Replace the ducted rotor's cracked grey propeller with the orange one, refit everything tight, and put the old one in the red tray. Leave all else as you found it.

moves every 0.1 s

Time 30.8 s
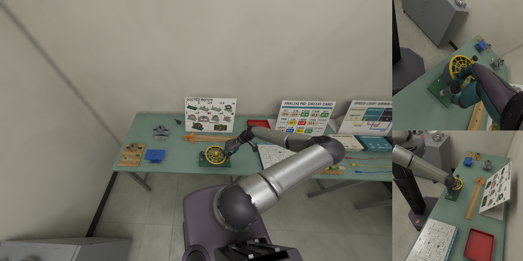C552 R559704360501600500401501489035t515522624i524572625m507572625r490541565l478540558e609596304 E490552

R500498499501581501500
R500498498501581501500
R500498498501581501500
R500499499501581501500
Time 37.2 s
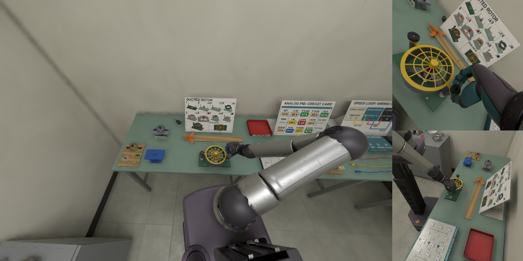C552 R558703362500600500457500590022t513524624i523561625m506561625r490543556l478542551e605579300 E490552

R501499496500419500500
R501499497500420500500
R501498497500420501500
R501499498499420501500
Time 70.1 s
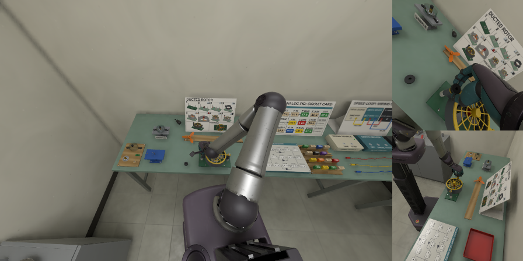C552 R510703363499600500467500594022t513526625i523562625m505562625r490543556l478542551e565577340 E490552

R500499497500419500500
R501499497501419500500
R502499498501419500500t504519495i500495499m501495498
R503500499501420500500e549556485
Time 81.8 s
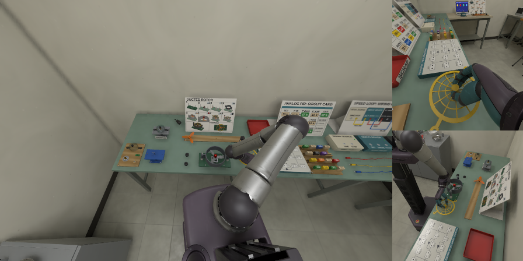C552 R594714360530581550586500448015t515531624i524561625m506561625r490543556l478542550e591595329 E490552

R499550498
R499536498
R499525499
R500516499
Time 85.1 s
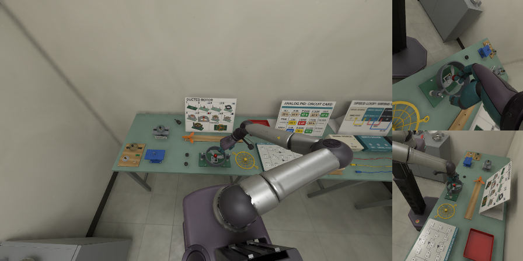C552 R551694361510598514407515466041t515519624i524575625m506575625r490540566l478539559e610595302 E490552

R443510502492572515500e496488502
R459519501493560512500e492487510
R474525500494545509500e491492516
R487526499497527506500e494501514
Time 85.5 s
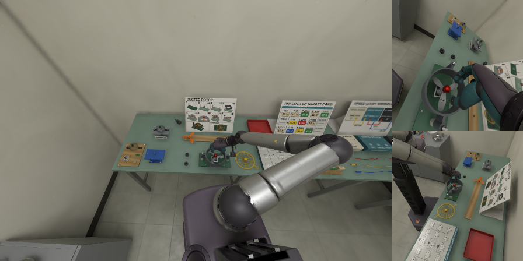C552 R536700362502600501406501535041t515519624i524575625m506575625r490540566l478539559e609592304 E490552

R495522499e497507510
R498516499500506501500e499509507
R499510499e500507504
R499506499e500504503
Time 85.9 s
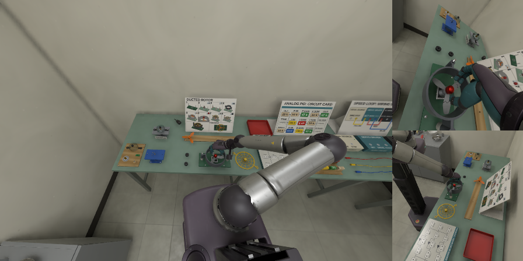C552 R535705362500600500410500543041t515519624i524575625m506575625r490540566l478539559e608594307 E490552

hold
hold
hold
hold
R499506498t500504500i500496500m500496500
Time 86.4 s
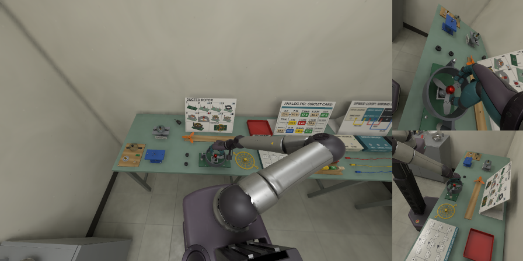C552 R535706362500600500410500543041t515519624i524575625m506575625r490540566l478539559e608595307 E490552

R499512498
R499517498t500504500i500496500m500496500
R499517499t500503500i500496500m500496500
R499514499t500503500m500496500
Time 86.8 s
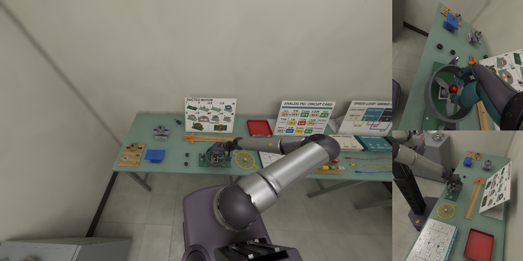C552 R535711361500600500410500543030t515524624i524569625m506569625r490540566l478539559e608598308 E490552

R500509499500500500500t500503500i500496500m500496500
Rt500503500i500497500m500496500
Rt500503500i500496500m500496500
Rt500500501i500496500m500496500
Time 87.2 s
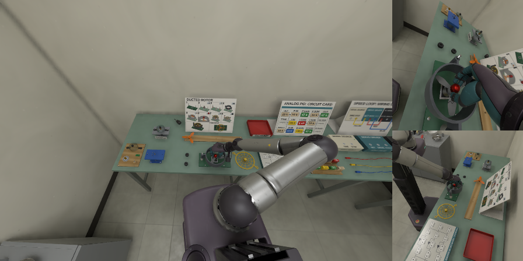C552 R535713361500600500410500543022t515527624i524565625m506564625r490540566l478539559e608600309 E490552

Rt500498500i500496500m500496500
Ri500496500m500501500
Rt500506499i499499500m500498499
Rt501516496i499495498m500494497r500500498l500501498
Rt502524493i498491497m500489496r500500497l501500497
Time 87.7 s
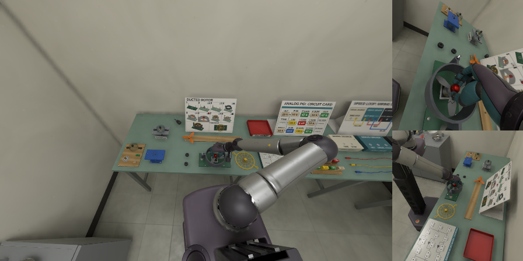C552 R535713361500600500410500543018t515530624i524562625m506563625r490540565l478539558e608600309 E490552

Rt501516495i499493497m500492497r500500497l501501497
Rt501515496i499492498m500492497r500500497l501501497
Rr500500497
Rr500500497l500500498
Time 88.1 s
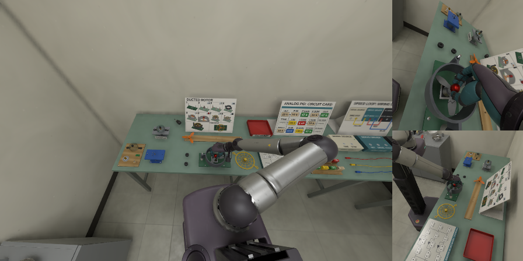C552 R535713361500600500410500543017t515530624i524562625m506562625r490540561l479540555e608600309 E490552

Rr500500497l500500498
R499499499500498500500
R499499499500488500500r500501497l500501498
R499499499500476500500
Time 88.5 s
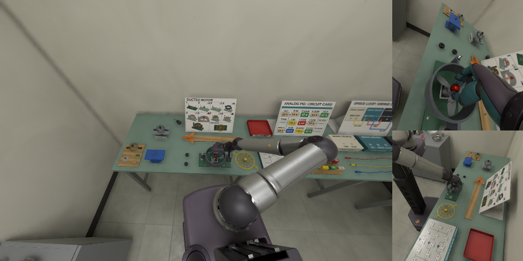C552 R535713361500600500407500538017t516530624i524562625m506562625r490541558l478541552e608601309 E490552

R500500499500464500500
R500500499500456500500
R500499499500453500500t498518494i498492497m500491497r500501499l500501499
R500499500500455500500t497520493i498491497m500490496
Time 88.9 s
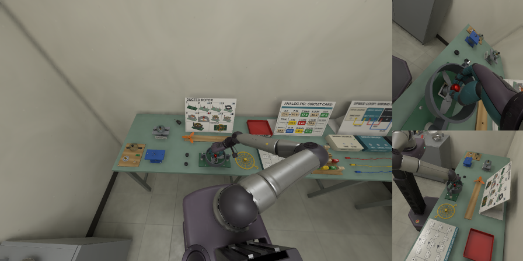C552 R535713361500600500400500494016t520531624i523562625m506561625r490542556l478542551e609612309 E490552

R499499500500467500500t496522492i498489496m500490495r500502499
R499499499500480500500t493521492
R500499499t491521492m500491496
Rt489521492
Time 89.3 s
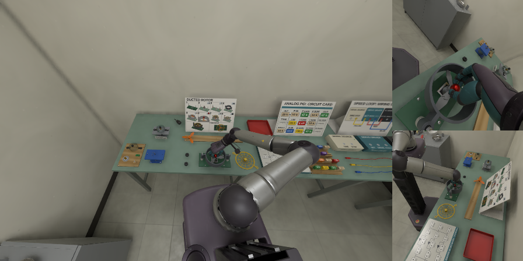C552 R535713361500600500404500472015t523532624i523562625m506561624r490543556l478542551e607615313 E490552

hold
Rt488520492
R500499500500497500500
R500499500500485500500t486520492i499489496
R500499500500473500500
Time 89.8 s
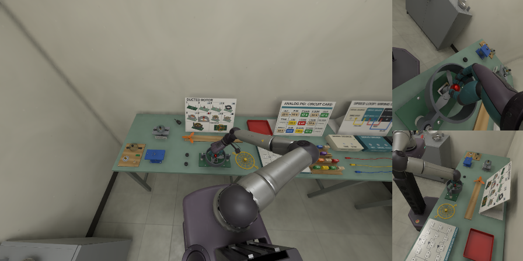C552 R535713361500600500404500471015t523532623i524562625m506561625r490543556l478542551e606615314 E490552

R499499500500474499500
R499499500500482499500t485520492i498491497m500489495
hold
R498499501500496500500
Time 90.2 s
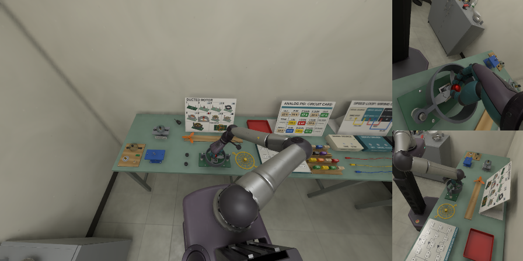C552 R535713361500600500414500449015t516531624i524560624m506563625r490543556l478542551e603616319 E490552

Rt491520492i498494498
hold
Rt496515495i499496499m500489496
Rt499505499i500499500m500496499
